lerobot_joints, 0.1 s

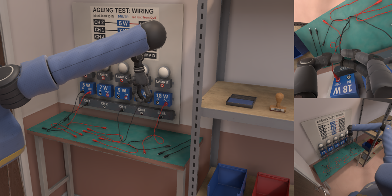R joints 119 49 -121 100 -81 10 74, 787 -432 235, 5 -10 -99, 46 88 -7, 0, tips 0 -14 159, 15 4 159, -15 11 160. Torso joints 687. Base. Camera -707 -1167 817, 86 41 -32, 43 -90 0
{"j1.pos": 119.0, "j2.pos": 49.3, "j3.pos": -121.4, "j4.pos": 99.6, "j5.pos": -80.7, "j6.pos": 10.1, "j7.pos": 73.8, "grip.pos": 0, "thumb_x.pos": 0.0, "thumb_y.pos": -14.4, "thumb_z.pos": 158.5, "index_x.pos": 15.2, "index_y.pos": 4.0, "index_z.pos": 159.3, "middle_x.pos": -15.2, "middle_y.pos": 11.2, "middle_z.pos": 160.5, "t1.pos": 686.6, "forward.pos": 0.0, "left.pos": 0.0, "turn_left.pos": 0.0}

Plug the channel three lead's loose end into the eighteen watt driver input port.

{"j1.pos": 123.5, "j2.pos": 47.5, "j3.pos": -126.1, "j4.pos": 96.5, "j5.pos": -79.7, "j6.pos": 12.7, "j7.pos": 54.0, "grip.pos": 0, "thumb_x.pos": 0.0, "thumb_y.pos": -1.4, "thumb_z.pos": 151.5, "index_x.pos": 15.2, "index_y.pos": -4.6, "index_z.pos": 154.6, "middle_x.pos": -15.2, "middle_y.pos": 0.9, "middle_z.pos": 154.9, "t1.pos": 686.5, "forward.pos": 0.1, "left.pos": 0.0, "turn_left.pos": 0.0}
